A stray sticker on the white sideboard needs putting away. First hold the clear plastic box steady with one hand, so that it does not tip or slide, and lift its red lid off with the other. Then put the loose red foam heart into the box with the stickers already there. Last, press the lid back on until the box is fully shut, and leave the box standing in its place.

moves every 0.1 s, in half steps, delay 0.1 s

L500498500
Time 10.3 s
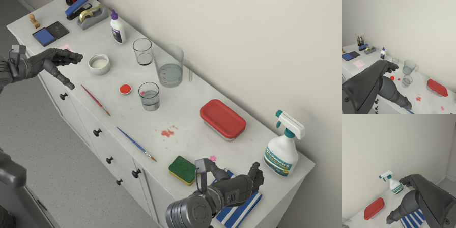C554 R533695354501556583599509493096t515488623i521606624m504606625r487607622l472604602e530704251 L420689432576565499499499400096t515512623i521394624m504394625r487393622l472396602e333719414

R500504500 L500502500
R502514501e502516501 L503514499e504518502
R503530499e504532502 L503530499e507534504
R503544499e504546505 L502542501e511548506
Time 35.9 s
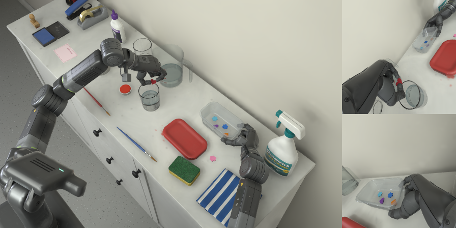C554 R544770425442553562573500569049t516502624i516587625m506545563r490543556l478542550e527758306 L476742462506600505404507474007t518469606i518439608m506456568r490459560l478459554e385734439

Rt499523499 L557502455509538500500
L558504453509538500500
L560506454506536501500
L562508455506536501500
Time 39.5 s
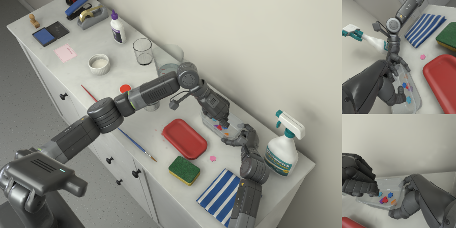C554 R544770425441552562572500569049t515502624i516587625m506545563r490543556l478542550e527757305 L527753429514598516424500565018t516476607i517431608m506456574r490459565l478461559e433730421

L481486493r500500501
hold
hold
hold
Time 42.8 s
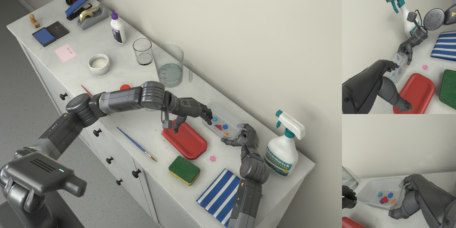C554 R544770425441553562572500569048t515502624i516587625m506545563r490543556l478542550e527757306 L507752421507600498405505469096t515515621i521391623m504390624r488390620l472393600e412740432

L483510493491466500500
L483514493491466500500e495506502
L485518494491466500500
L487518495491466500500
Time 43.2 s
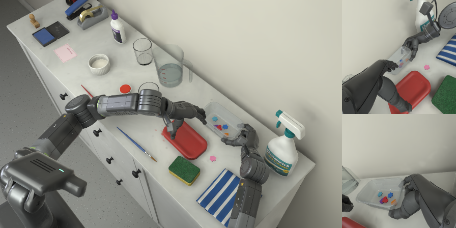C554 R544770425441552562572500569048t515502624i516587625m506545563r490543556l478542550e527757306 L504755420508599492416503445096t515515621i521391623m504390624r488390620l472393600e411742432

L488520496493472501500
L492516498495478502500
L495510497496486500500
hold
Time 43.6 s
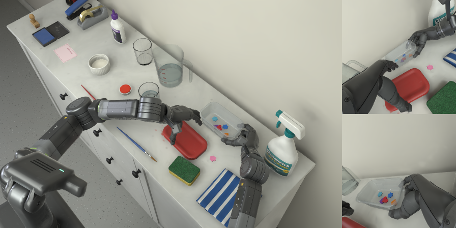C554 R544770425441553562572500569049t515502624i516587625m506545563r490543556l478542550e527757306 L502759419510599489427500432096t515515621i521391623m504390624r488390620l472393600e411744431

L496500498500498500500
L498498499
hold
L500500500
L498512499
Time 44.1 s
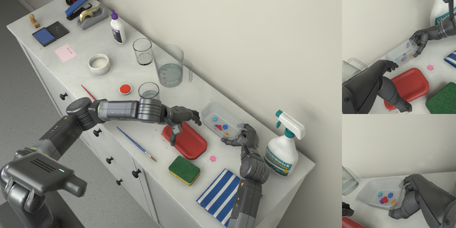C554 R544770425441553562572500569049t515502624i516587625m506545563r490543556l478542550e527757306 L502759419510599489427500431096t515515621i521391623m504390624r488390620l472393600e411744431

L498526499499500502500
L497538501
L499542502
L500538500
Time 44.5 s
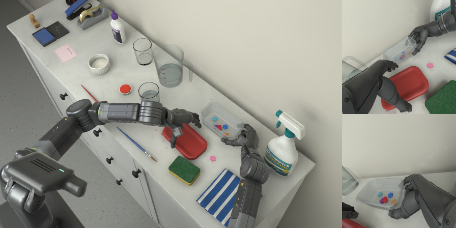C554 R544770425441553562572500569049t515502624i516587625m506545563r490543556l478542550e527757306 L502764420509599489427499431096t515515621i521391623m504390624r488390620l472393600e410747431

L498530499
L498516499
hold
L499498497
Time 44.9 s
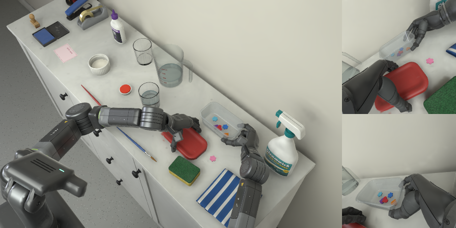C554 R544770425441553562572500569049t515502624i516587625m506545563r490543556l478542550e527757306 L502771420509599489427499431096t515515621i521391623m504390624r488390620l472393600e408751430

Lt500498501i500503501m500503501r500503501l500504503
Lt500496502i500505502m500505502r500506501l500506504
hold
Lt500497502m500504501r500504501
Lt500497501i500502501m500505500r500506501l500504502
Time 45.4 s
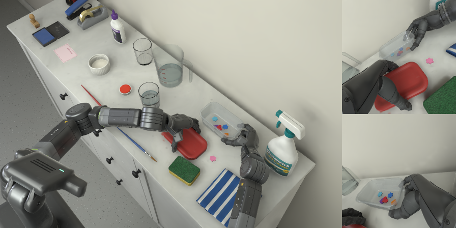C554 R544770425441553562572500569049t515502624i516587625m506545563r490543556l478542550e527757306 L502771420509599489427499431096t515512623i521395624m504395625r488396621l472398604e408751430

Lt500497501i500503501r500506500l500504502
Lt500501500i500508501m500505500l500501500
Lm500505500r500499500l500498499
Li500499500m500505500l500498499
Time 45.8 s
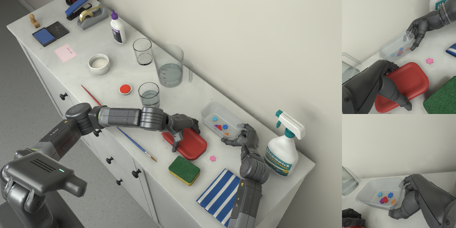C554 R544770425441553562572500569049t515502624i516587625m506545563r490543556l478542550e527757306 L502771420509599489427499431096t516514622i521400625m504400625r488401621l472402606e408751430

Li500497500m500505500
Lt500488504i500506501m500502500r500501500l500501500
Lt500467506i499519502m500507501r500504501
Lt501448503i499528501m500513500r500506501l500503501
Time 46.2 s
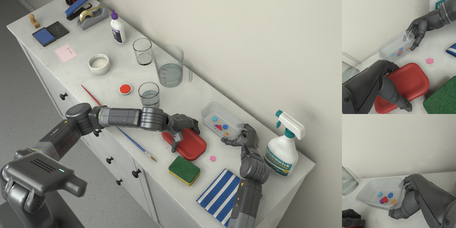C554 R544770425441553562572500569048t515502624i516587625m506545563r490543556l478542550e527757306 L502771420509599489427499431096t516513623i521402626m504402625r488399622l473402606e408751430

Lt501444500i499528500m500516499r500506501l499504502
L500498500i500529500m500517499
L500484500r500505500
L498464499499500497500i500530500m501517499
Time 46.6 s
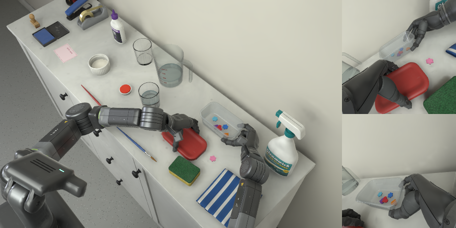C554 R544770425441553562573500569048t515502624i516587625m506545563r490543556l478542550e527757306 L502770420509599489427499431093t517510624i520402625m503402625r488402622l472403606e408750430

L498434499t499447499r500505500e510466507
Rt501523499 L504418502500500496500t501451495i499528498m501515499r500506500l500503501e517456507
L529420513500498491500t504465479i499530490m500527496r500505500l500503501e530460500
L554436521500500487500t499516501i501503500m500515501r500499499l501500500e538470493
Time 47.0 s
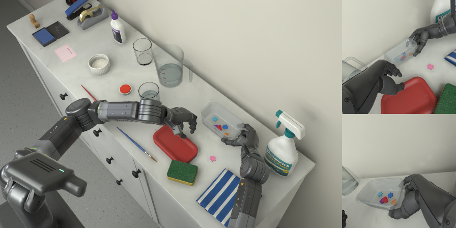C554 R544770425441553562572500569048t515502624i516587625m506545563r490543556l478542550e527757306 L503756420512599489427501431014t517456622i520434625m505420624r488408622l472407608e412742431

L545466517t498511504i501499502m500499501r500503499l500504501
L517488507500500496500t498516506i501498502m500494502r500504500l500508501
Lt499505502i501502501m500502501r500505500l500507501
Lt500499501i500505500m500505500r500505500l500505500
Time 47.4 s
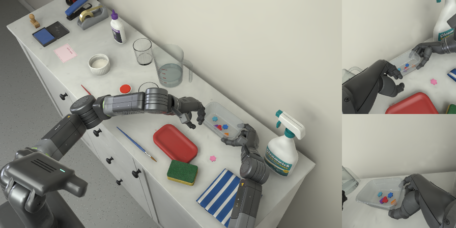C554 R544770425441552562572500569049t516502624i516587625m506545563r490543556l478542550e527758306 L511751423516598488427504431016t515464624i521437625m504428625r488411621l473412609e416740430

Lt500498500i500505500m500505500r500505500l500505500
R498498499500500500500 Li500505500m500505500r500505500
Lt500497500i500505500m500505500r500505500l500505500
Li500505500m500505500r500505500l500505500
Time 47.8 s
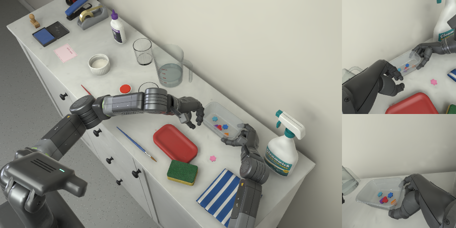C554 R544770425441553562572500569049t516502624i516587625m506545563r490543556l478542550e527758306 L510751423517598488427504431010t515464624i521443625m504435625r488417622l473419609e416740430

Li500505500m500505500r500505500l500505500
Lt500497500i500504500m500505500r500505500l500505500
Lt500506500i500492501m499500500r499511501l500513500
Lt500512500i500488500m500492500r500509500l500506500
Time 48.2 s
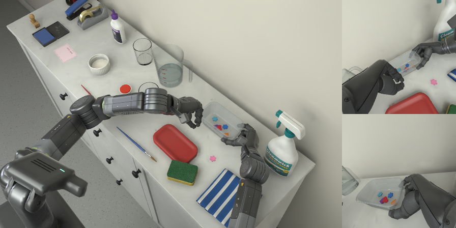C554 R544770425441553562572500569049t515502624i515587625m506545563r490543556l478542550e527758305 L510751423517598488427504431002t515461625i521448626m504441626r488423622l473425609e416740430

Lt500516500i500484500m500486500r500502500l500497500
Lt500517500i500480498m500483500r500492499l500488500
Lt500519500i500476499m500482500r500487500l500483500
Lt500519499i500483499m500488500r500483500l500484499
